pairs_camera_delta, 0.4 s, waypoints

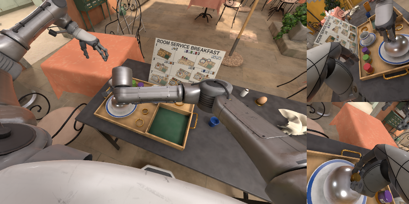R -196 -38 665, 1 58 81, -60 -65 47, 14, tips 16 35 134, 26 67 135, 7 64 135, -12 46 60. L -331 -257 679, 0 58 81, -100 -7 5, 95, tips 10 5 134, 26 -106 136, 6 -107 135, -11 -44 71. Base. Head 14 54. Camera 1457, 0 -58 -82

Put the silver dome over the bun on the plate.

R: position x=+1 y=+5 z=+7 rotation rx=-0.1 ry=-0.4 rz=+0.3 grip=-14 thumb thumb_x=+1 thumb_y=+26 thumb_z=-10 index index_x=-3 index_y=-15 index_z=-5 middle middle_x=-1 middle_y=-12 middle_z=-5 ring ring_x=+0 ring_y=+0 ring_z=+0 | L: position x=+0 y=+0 z=+0 grip=-1 thumb thumb_x=+0 thumb_y=+0 thumb_z=+0 index index_x=+0 index_y=-1 index_z=+0 middle middle_x=+0 middle_y=+0 middle_z=+0 ring ring_x=+0 ring_y=+0 ring_z=+0 | base forward=+0 left=+0 turn_left=+0.0
